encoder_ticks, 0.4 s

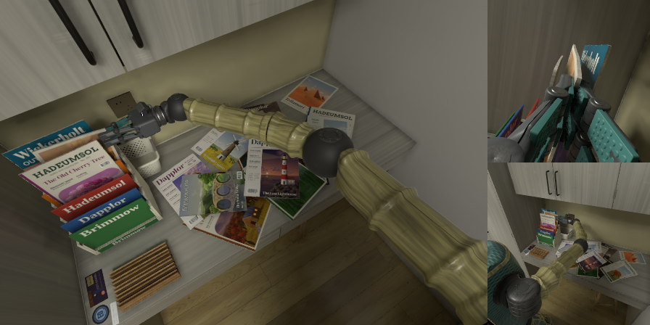R joints 79 6 92 40 0 -60 81, 974 235 346, -7 100 5, 100 7 -4, 4. Torso joints 724. Base. Camera 340 66 909, 52 -20 -83, -46 -89 -7
2942,2113,3092,2506,2052,1365,2968,4,724,0,0,2048

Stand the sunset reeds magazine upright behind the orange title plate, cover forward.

2934,2107,3092,2494,2055,1357,2959,0,724,0,0,2048
